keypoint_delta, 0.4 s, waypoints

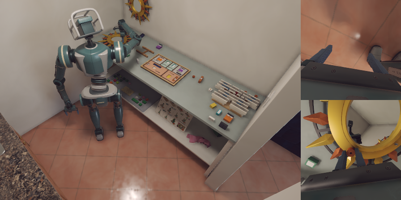R -262 1125 1859, -1 100 1, -13 -1 99, 26. L -810 1701 1251, -1 100 -1, 98 1 20, 110. Base. Camera 1996, 3 75 66, 100 -4 0

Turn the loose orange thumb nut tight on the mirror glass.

R501500501502500488500500508 L500500500
